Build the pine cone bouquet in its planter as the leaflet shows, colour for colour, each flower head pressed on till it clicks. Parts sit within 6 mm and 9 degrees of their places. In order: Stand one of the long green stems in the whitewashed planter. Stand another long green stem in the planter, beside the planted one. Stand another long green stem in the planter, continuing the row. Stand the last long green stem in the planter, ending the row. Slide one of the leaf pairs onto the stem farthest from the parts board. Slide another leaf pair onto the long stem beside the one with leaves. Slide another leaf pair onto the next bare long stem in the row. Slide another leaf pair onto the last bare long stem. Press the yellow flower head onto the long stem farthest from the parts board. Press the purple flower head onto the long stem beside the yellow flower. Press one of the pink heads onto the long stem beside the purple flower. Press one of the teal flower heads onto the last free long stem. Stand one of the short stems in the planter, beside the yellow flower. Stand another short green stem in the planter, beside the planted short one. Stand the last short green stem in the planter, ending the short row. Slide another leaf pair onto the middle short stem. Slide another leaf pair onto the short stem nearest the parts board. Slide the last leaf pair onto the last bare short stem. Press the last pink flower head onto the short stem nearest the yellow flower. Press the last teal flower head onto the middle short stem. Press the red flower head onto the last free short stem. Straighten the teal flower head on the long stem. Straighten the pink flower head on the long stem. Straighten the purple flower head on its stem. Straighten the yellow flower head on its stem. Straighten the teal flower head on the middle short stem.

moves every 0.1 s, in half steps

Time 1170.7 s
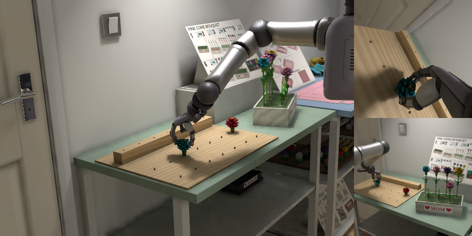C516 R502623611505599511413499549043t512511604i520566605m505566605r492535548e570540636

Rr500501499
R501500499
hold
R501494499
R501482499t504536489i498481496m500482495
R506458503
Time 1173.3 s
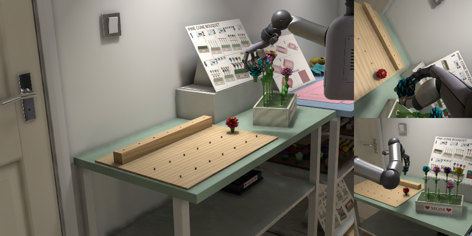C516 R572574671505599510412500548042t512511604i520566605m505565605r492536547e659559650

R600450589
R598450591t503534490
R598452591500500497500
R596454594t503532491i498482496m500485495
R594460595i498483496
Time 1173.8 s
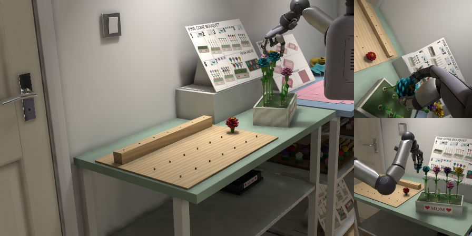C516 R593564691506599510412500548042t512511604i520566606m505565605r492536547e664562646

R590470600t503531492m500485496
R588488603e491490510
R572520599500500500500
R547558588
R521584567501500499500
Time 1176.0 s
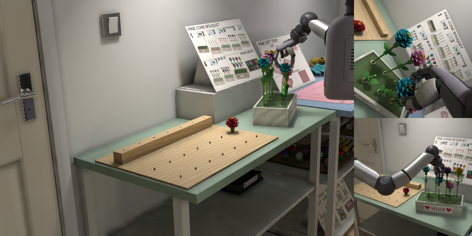C516 R608581718506599510412501548042t512511605i520566605m505565605r492536547e663563646

R497508497504496498500
R497516495508494497500
R497520495e502516491
R498516496
R499512499
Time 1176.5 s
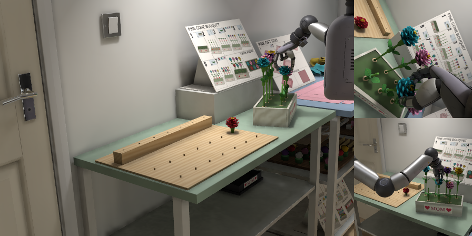C516 R608584718507599514411500545042t512511605i520566605m505565605r492536547e664565645

R497508500
R497508500
R497506500
R499506499
R499506499t502531492
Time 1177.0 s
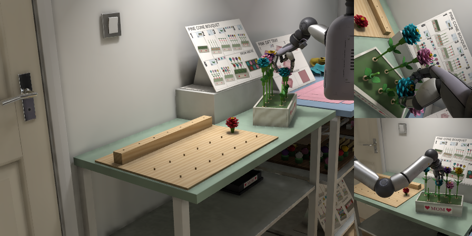C516 R607585718507599514411500545042t512511605i520566605m505565605r492536547e664566645

R500506497
R499508499
hold
hold
hold
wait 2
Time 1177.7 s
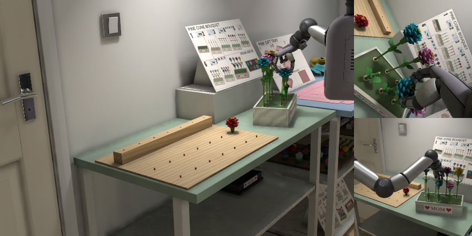C516 R607586718507599514411500545042t511511604i520566605m504565605r492536547e664566645

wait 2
R501508499
R503514500t503532491m501485496
R503520500
R501522501
R500522500t504533491i498482496
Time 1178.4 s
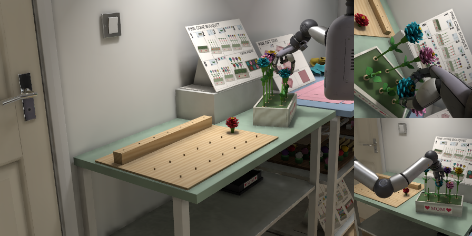C516 R608587718507599515411499545043t510510604i520565605m505565605r492536547e664566644

Rt506535490m500484495
hold
hold
Rt506535491m499483495
hold
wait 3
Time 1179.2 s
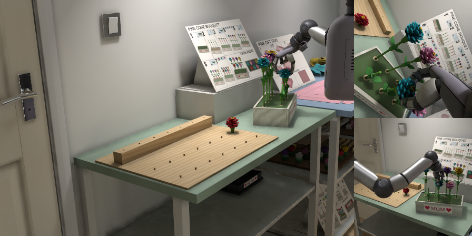C516 R607587718506599515411499545042t509510604i521565605m505565605r492536547e664566644

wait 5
R501520501
R501522501
hold
hold
hold
Rt506536490i498482496
hold
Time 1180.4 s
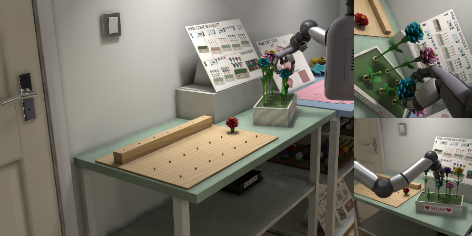C516 R607588718506599515411499545042t509510604i521565605m505565605r492536547e664566644

hold
hold
R503512500
R503506500
R501504501
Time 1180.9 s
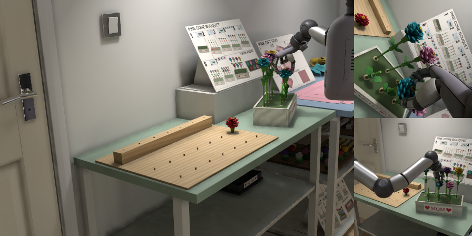C516 R608587718507599514411499545042t509510604i521565605m505565605r492536547e664566644

R500506500
Rt506535490i497483496
R500506497
hold
hold
hold
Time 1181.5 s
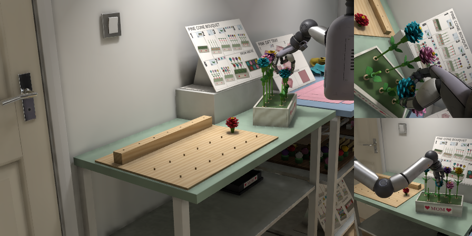C516 R608587718507599514411500545042t510510604i520565605m505565605r492536547e664566644

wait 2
R503504494507500501500
R502504491514500502500
R502504491514500502500
R501504493510500501500t504535490
R500510497
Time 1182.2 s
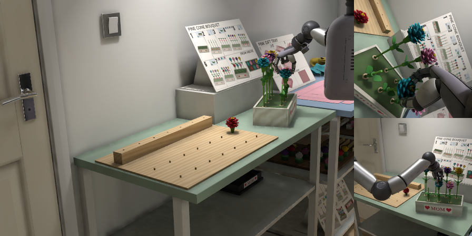C516 R608587717506598521411495545042t510510604i520565605m505565605r492536547e666568641

R499514499
R499520499e497512495
R500524500
R500524500
hold
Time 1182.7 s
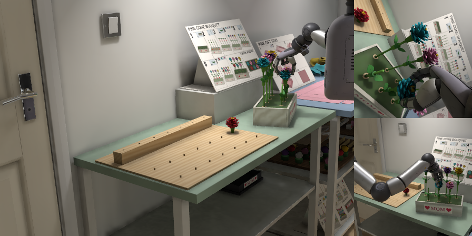C516 R608589717505597522411495545042t508510604i520565605m505565605r492536547e666569641

hold
hold
hold
R501506501
R500500500
R500498500
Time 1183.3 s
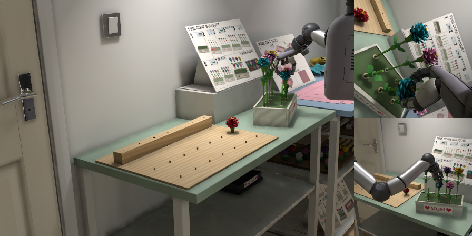C516 R608589718505597522411495545042t508510604i520565605m505565605r492536547e666569641

hold
hold
hold
R496500496t505527494i499487498m500487496
R493502496t504520497i499490499m500490498
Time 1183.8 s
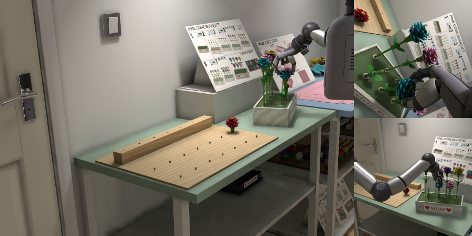C516 R608588717506597522411495545042t509510604i520565605m505565605r492536547e666569641

R493502496t503516498i499493499m500492498
Rt502512499i499494499m500494499
R497502503t501510499i500495499m500495499
R499502504t501509500i500496500m500496500
R500502506t501508500i500497500r500500501
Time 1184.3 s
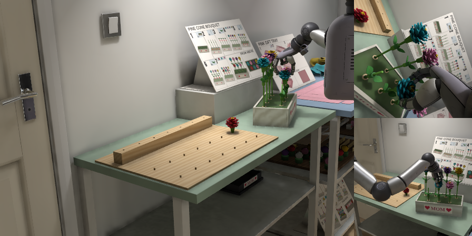C516 R607588718506597522411495545044t509508604i521565605m505565605r492536547e666569641

Rt501507500m500497500r500499502
Rt501506500i499497500
R499502499i499498500r500499502
Rt502506500r500499502
hold
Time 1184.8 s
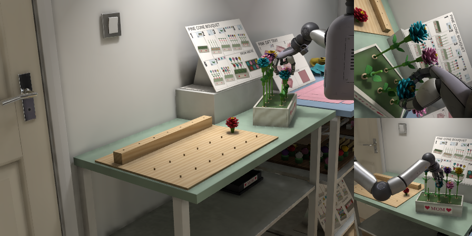C516 R607588718506597522411495545045t509508604i521566606m505566606r492535550e666569641

Rt502505500r500500502
Rm501498500
Rr500500501
hold
Rm500497499
hold
Rr500500501
Rm500498500
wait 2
R499502501
R500502503
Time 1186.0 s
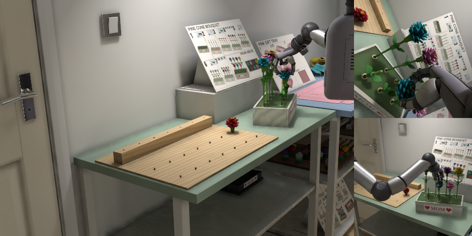C516 R607588718506597522411495545045t510508604i521566606m505566605r492535552e666569641

hold
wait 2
Rt501504500i500498500
Rt500501500i500499500m500499500
Rt500499500i500501500m500501500
Rt500498500i500502500m500502500
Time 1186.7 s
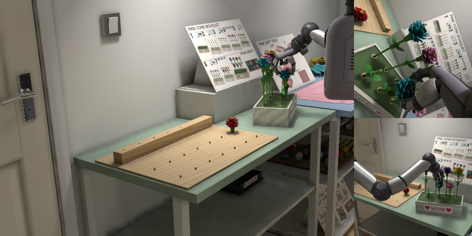C516 R608589718506597522411495545047t510507604i521566606m505566605r492535552e666569642

Rt500497500i500504500m500504500
R499498499t500497500i500504500m500504500
Ri500504500m500504500
Rt502501500i499504500m500503500r500499502
Ri499502500
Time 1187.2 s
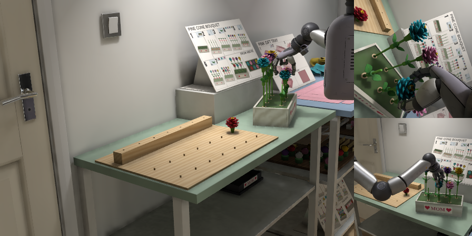C516 R608589719506597521411495545055t510504604i520572606m505572605r492534553e666569642

Rt502502500r500499502
hold
Rt501501500r500500501
hold
hold
R499478499t501496500i500504500m500504500
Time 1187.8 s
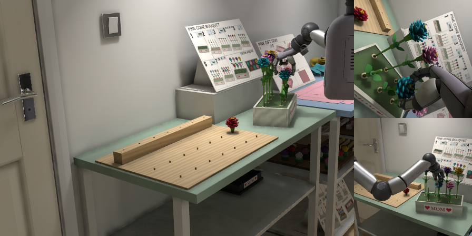C516 R608589719506597522411495545054t512506604i520573606m505572605r492534555e666569642

R497452497
R497418489e494480516
R494398476499502501500e492478517
R492394449m500501500e499482510
R483406423e504492501
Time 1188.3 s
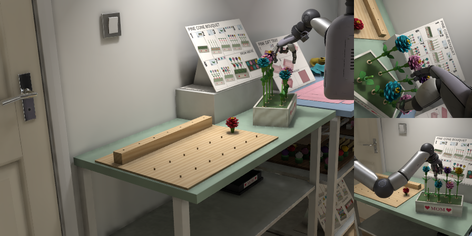C516 R607574715505598521411495545062t513502604i520576606m505576605r492534555e665565644

R473434395497504500500e509506490
R461464382
R451496378496506499500
R440520382494504500500
R429538388494506500500
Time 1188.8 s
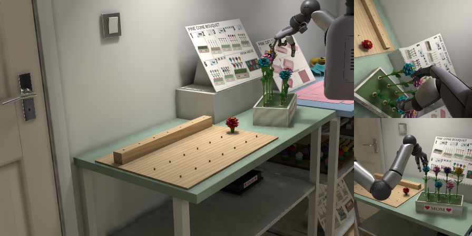C516 R601566695506598520412496548062t513502604i520576606m505577605r492534555e668567641

R421550397493506502500e501510493
R414558407493506502500e493504505
R409564416493506502500e485498516
R405570426
R402574436494506500500
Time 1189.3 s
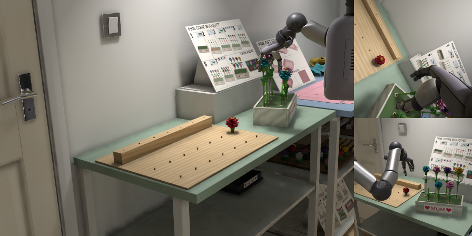C516 R585577675506599515415497552062t513502604i520576606m505577605r492534555e666567642

R398576446
R396578455496504502500
R392580465496504502500
R392582473
R393584485497504503500
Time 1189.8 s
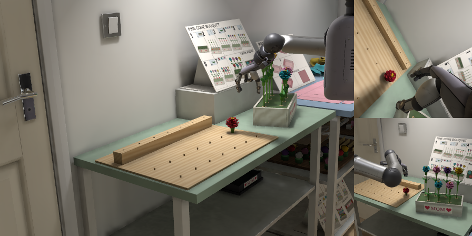C516 R563593665507599512416499555062t513502604i520576606m505577605r492534555e653555655

R401584494
R420580506
R443574513
R470562516499500501500
R491550513
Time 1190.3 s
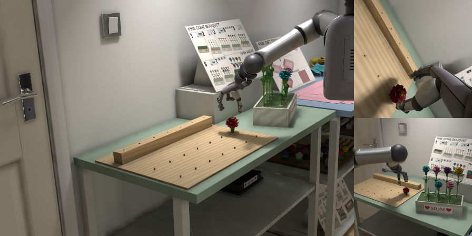C516 R546610664506599511417499556062t513502604i520576606m505577605r492534555e629535662

R500530508
hold
hold
R499498499
hold
hold
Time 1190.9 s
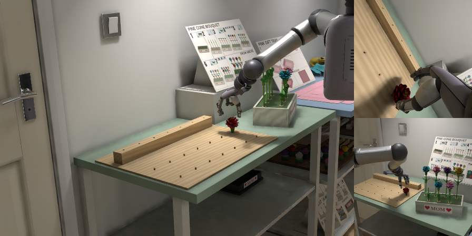C516 R546616666506599510417499556062t513502604i520576606m505577605r492534555e627534662

R506516505
R512534511
R515544513
R512540513
R507526507
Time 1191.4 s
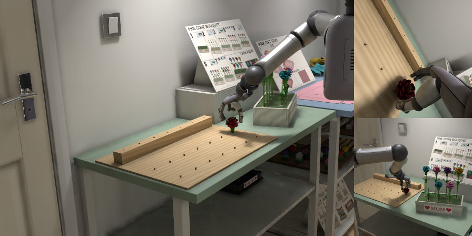C516 R548622668506599510417499556062t513502604i520576606m505577605r492534555e626535662

hold
R501504499
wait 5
R501498499
hold
hold
hold
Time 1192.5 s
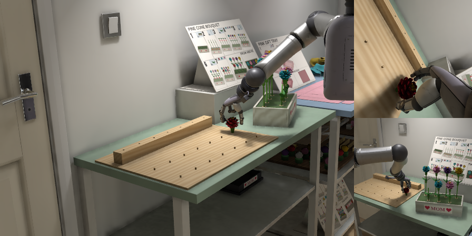C516 R548624669506599510417499556062t513502604i520576606m505577605r492534555e626536662

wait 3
Rt500509500i500493500m500492500
Rt500513500i500490500m500488500
Rt500513500i500490500m500488500
Rt500504500i500491500m500495500
Rt500499500i500500499m500499500
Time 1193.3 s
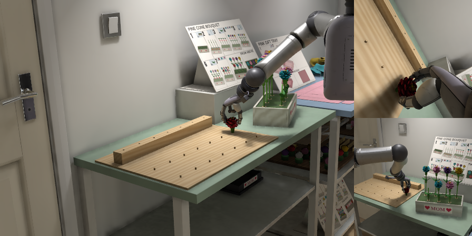C516 R548623669506599510417499556044t513510605i520567606m505566606r492534555e626536662

Rt500504499i500499499m500498499
Rt501511499i499498499m500496499r500500498
Rt501513499i499495500m500495499
Rt501511499m500495499r500500497
Rt500511499i500493500m500493499
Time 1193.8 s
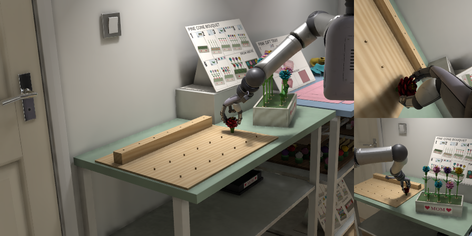C516 R548624669506599510417499556042t513512604i520568605m505565605r492534553e626536662

Rr500500498
Rr500500498
Rt501512498r500500498
hold
Rt501516498i499492499m500492498r500501498
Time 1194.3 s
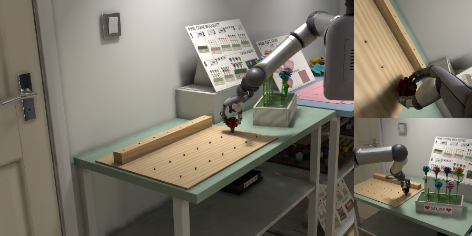C516 R548624669506599510417499556042t513512604i520568606m505565606r492534550e626536662

Rt502527494i498486498m500487496
Rt503536488i498481496m500482493
Rt503536488r500501499
Rt504537487i498479495m499481493
Rr500501499
Ri497480496
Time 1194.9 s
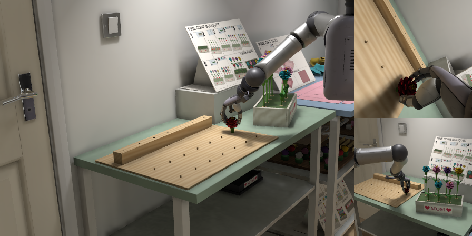C516 R548623669506599510417499556040t513513605i521567605m504564605r492536548e626536662

Rt503534489i498481496m500483494r500501499
Rt503531491i498483497m501484495
R500494500t502527493i498485498m501486496
R500482500t502525494i498486498m500487497
R504456501t502524494m500487496
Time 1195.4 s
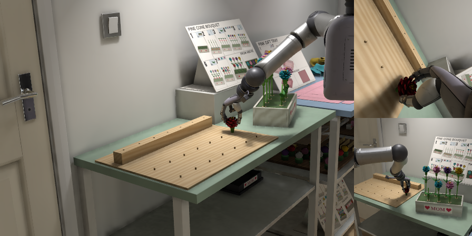C516 R548623669506599510417499556040t513513605i520567606m505564605r492537547e626536662

R511424499t502523495i499487498m500488497
R524396503
R541380505500496500500t502527493i498485498m500486496
R561376509500494500500t503530492i498484497m500485495
R577380516500492500500t503532491i498483497m500484495
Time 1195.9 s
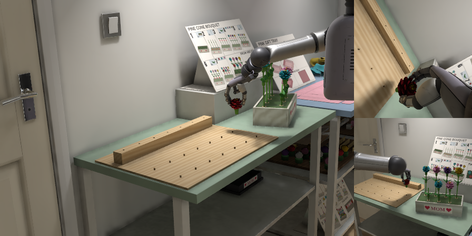C516 R554603670505599510417498555040t513513605i520567606m505564606r492537547e646550658

R591386525501492499500t503533489i498482496m500483494
R600394533501492499500
R605402538501490499500t503533490
R609408544500490500500
R609414549500490500500t503532491i498483497m500484495
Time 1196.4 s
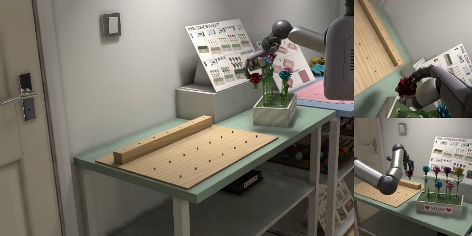C516 R571583676504599511413498550040t513513605i520567605m505564605r492537547e661565647

R611418556500490500500t503530491i498484497m500485495
R611426562501490499500t503528493i498485498m500486496
R613438572501492499500t502527493i498486498m500487496e509508487
R604464579501494499500t502526494e504504493
R591500587500496500500t502525494i498486498m500488496e503506494
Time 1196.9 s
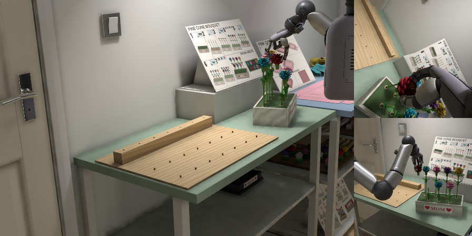C516 R594568689502599512410497544040t513513605i520567606m505564605r492537547e665569642

R564536579500496500500e504508493
R530564559e504512490
R503572535501498499500t502529492i498485497m500486496e504514487
R489564515t503531491i498483497m500485495e502514489
R488544505
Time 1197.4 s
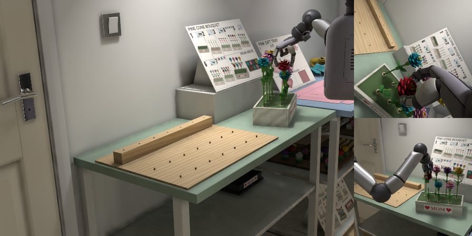C516 R604578703502599511409497541040t513513605i520567605m505564605r492537547e666571640

hold
hold
hold
hold
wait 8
R497508497499496501500
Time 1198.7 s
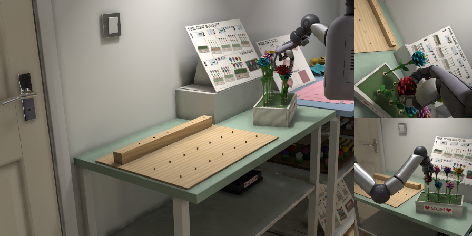C516 R603581703502599512409497541040t513513605i520567606m506564605r492537547e666572640

R497518497497494500500
R497522497
R499518499
R497512500
R497510500
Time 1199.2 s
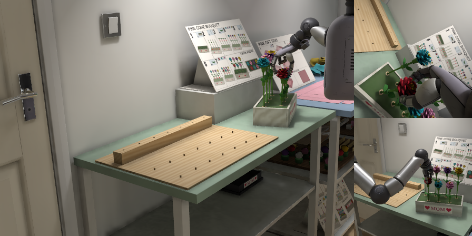C516 R602585703502599510408498539040t513513605i520567606m506564605r492537547e666572639

R497508500
R497506500
R497506500
R499506499
R500506497
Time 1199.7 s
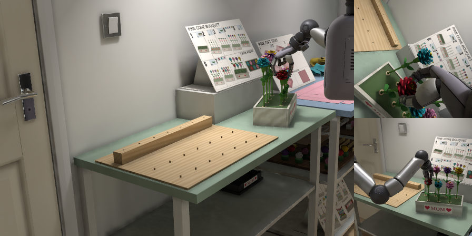C516 R602586703502599510408498539040t513513605i520567606m506564605r492537547e666573639

R500508497
hold
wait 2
R500504500
R501506501
R501510501
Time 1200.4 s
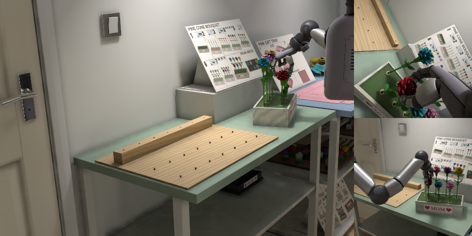C516 R602587703502599511408497539040t513513605i520567605m506564605r492537547e666573638

R500514500
R500518500
R499520499
hold
hold
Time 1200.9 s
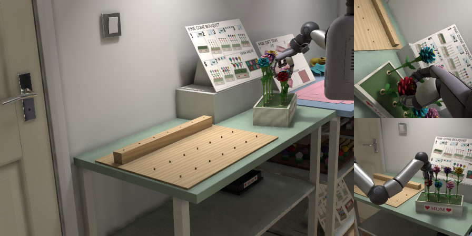C516 R603588703501599511408497539040t513513605i520567605m506564605r492537547e666573638

R499514501
hold
hold
R500504500
R500498500
Re494506500
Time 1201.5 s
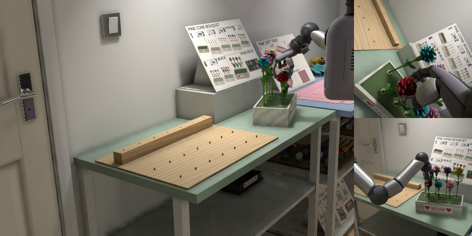C516 R603589703502599511408497539040t513513605i520567605m506564605r492537547e667573638

hold
hold
hold
hold
R497500500t502528493i498485498m499487497
R496500502t502521496i498489499m500490498
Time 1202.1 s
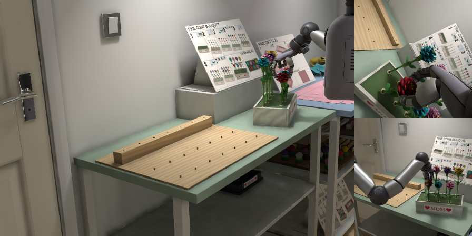C516 R603589703502599510408498539040t513513605i520567606m505564605r492537547e666574638

Rt501516497i498491499m500492498
Rt501513498i498492499m500494498
R497502497t501510499i499493499m500495499
R495500493t500509499i499495499m500496499
Rt500508499r500499501
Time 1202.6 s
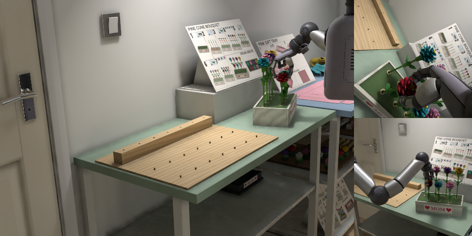C516 R602589703502599510408498539042t513511605i520567605m505564606r492537547e666574638

Rt500507499i500496499m501497499
Ri500497500r500499502
Rt500506500m501498500r500499502
R499500499m500498500r500499502
Rr500499502
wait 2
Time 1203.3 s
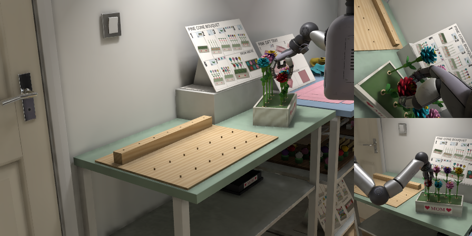C516 R602589703502599510408498539043t513511605i520568605m505565606r492534551e666574638

Rt500505500r500500501
hold
hold
R498500496r500500501
R498500493
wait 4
Rt500503500i500499500m500499500
Rt501500500i500499500m500499500
Rt500498500i500502500m500502500
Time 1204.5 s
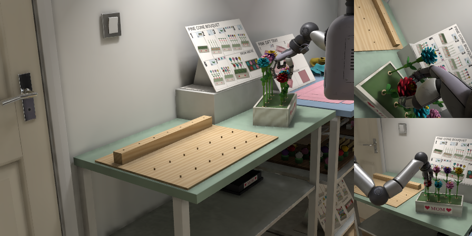C516 R602589702502599510408498539044t513510605i520568605m505565606r492534552e666574638

Rt500497500i500503500m500503500
Rt500496500i500504500m500505500
Ri500504500m500507500
Rt500499500r500500502
Ri500501500
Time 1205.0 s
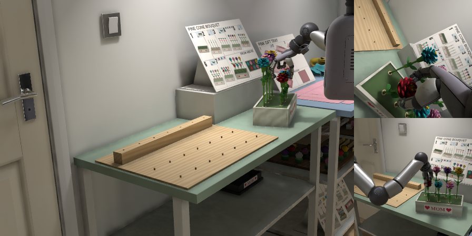C516 R602589702502599510408498539054t513506605i520573605m505572606r492534553e666574637

Rr500500502
Rr500500502
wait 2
R497478497t500499500i500501500
R497454497
R497422497
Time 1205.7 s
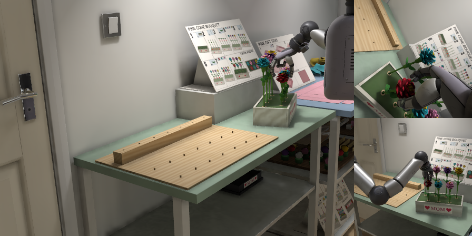C516 R602586702502599510408498539055t513506605i520573605m505573606r492534556e666573638

R496402499501498499500e486466533
R490388499e478460542
R481382497503496500500
R466386496503496500500
R447398493504494498500
